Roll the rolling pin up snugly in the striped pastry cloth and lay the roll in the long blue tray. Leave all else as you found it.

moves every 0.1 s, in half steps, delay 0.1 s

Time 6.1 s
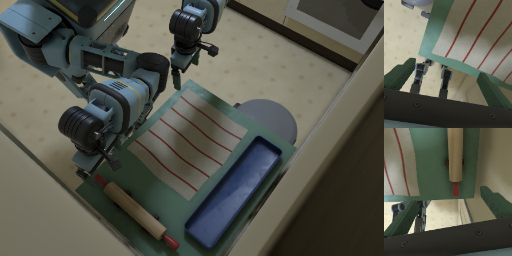C561 R442704331501600499452500412110e472683394 L497711415500600501452501412110e525676484

hold
B501502499
B504506496
B508512492
B511518489
B515523486
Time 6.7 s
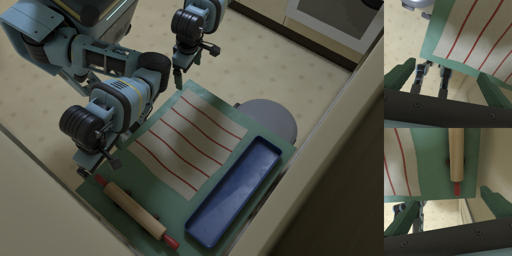C561 R443704333501600500450500413110e475683395 L500711416501600501450501413110e530676484

B518528482
B520531480
B522533479
B523534478
B523535477
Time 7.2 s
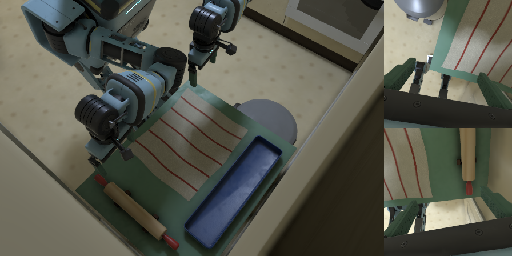C561 R450704340501600499444500417110e486682400 L514711418500600501444501417110e548676484

B522534478
B520532480
B519529481
B516525483
B513521487
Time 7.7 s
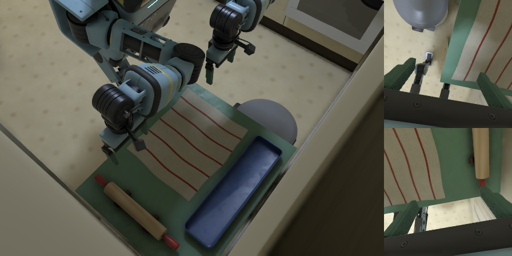C561 R458704346500600499437500422110e498682403 L527711420500600500438501422110e566676483

B510516491
B506510494
hold
hold
hold
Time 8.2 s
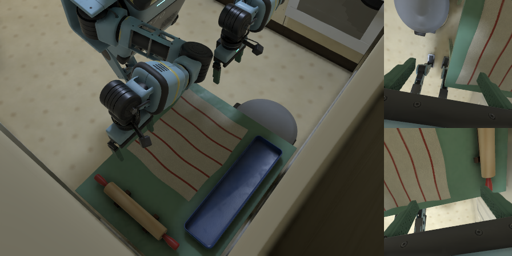C561 R460704348500600499436500423110e502683404 L531711420500600500436501423110e571676482

hold
hold
R500480471493488512490e499490496
R498458439485474525485e498482491
R498440417480462536500e494484484
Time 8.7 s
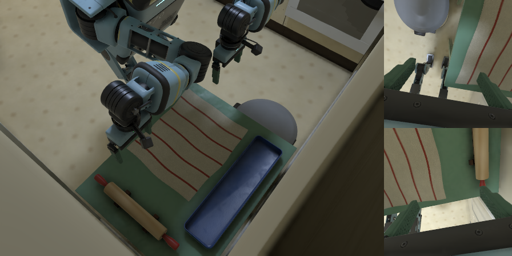C561 R460700341492599494444490418095e501681403 L530711420501600500436501423110e571676482

R497430404477458546495
R500422399477456554500
R502418399478458560495 L498500499500502500492
R505418404479460563500 L493504504496516499500e506484508
R509420411480464567495 L488508507494530500490e511480513
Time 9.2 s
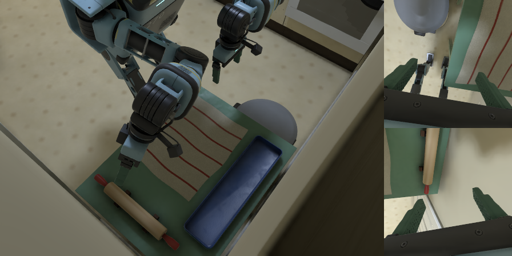C561 R460678315452580465493456410085e497680396 L530712420501600499433500426102e571675483

R516420419481468570500 L487510509492536500500e511492513
R520422425483470572495 L485512508492538500492
R523422432481472571500 L485510508492538500500
R527424437480476573500 L485510508492536500493
R530426442480480573500 L485508508492536500500
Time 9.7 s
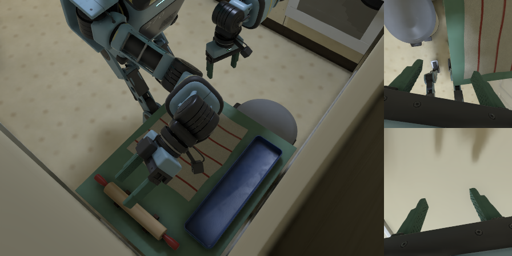C561 R466656296427530439547456423075e492687390 L526715422500600491411496454080e574675486

R532430444482482574500 L483508508494536500492
R532432449480484575500 L483510508494538500500
R535434454480488575500 L485510508492538498492
R536440460478490575500 L485510510492536500500
R537442464477490577500 L485510510492536500492
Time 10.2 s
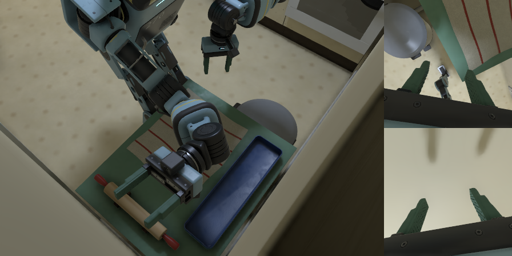C561 R475638283436467431576488436075e481696381 L522717425496599485401494488064e575678488

R537448471477492577500 L483508508492536500500
R536452474477492577500 L483508508492536500493
R536460481477492577500 L483510510492536500500
R536466489475494576500 L483510510492538500492
R535474501476492574500 L485510510492538500500e506504510
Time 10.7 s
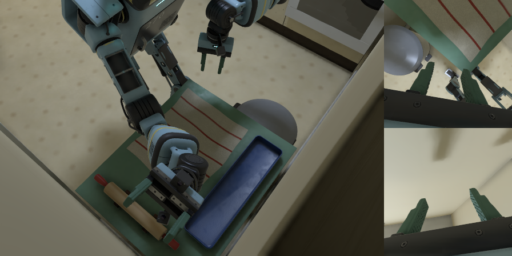C561 R485626277475425439574526438075e466702372 L518719427491598480402495520042e576681491

R532484511478492575500 L485510508492536500492
R531494523477490577500 L483510510492536498500
R528502534480490573500 L483510510492536498492
R521508537485490564500 L483508510492536500500
R515510535488492551500 L485508510494534500500
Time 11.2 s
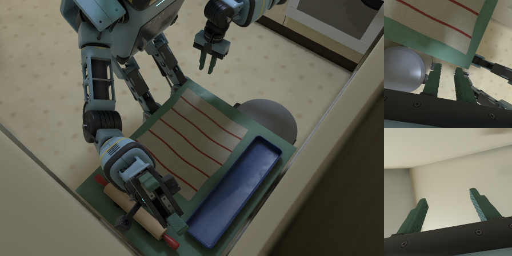C561 R493625282535418456550557434075e435705362 L513722429484596477415499553025e577683493

R508506523494494529500 L492506506496522501500
R506504510
hold
hold
hold
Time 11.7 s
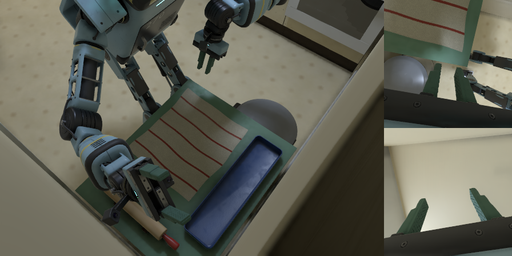C561 R495626286551424460541562433075e420701360 L512723430481595477423500563025e578685494

hold
hold
R498498501 L498500499
hold
hold
hold
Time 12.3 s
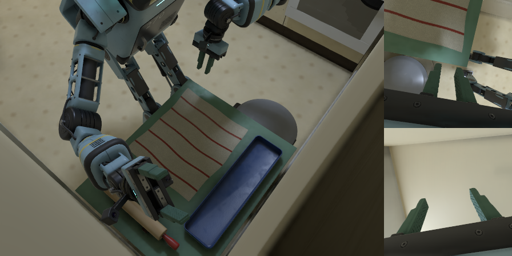C561 R494626286551424460541562433075e420701360 L511723430481595477423500563025e578685494

hold
R502502499499502502500
R509504496500502506500
R518508495503504511500
R522512494505506518500e491486495
R531518492505508526500e485478494
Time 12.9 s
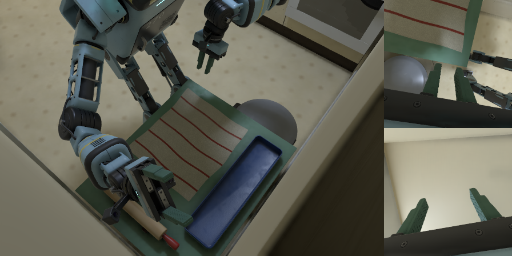C561 R497627285555428458535566433075e420700360 L511723430481595477423500563025e578685494

R536524491505512535500e483476493
R540538488506512541500
R540550488506512547500
R536562489506512555500
R529576491506512562500e472466497
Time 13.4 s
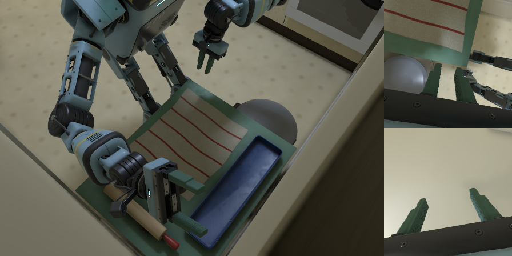C561 R509639282574458447496576435075e414692358 L511723430481595477423500563025e578685494

R519590493505512566500e473470499
R511606499505508572500e471470500 L500500500
R494616500507506574500
R477624508508500577500
R459628514508496577500e464468505
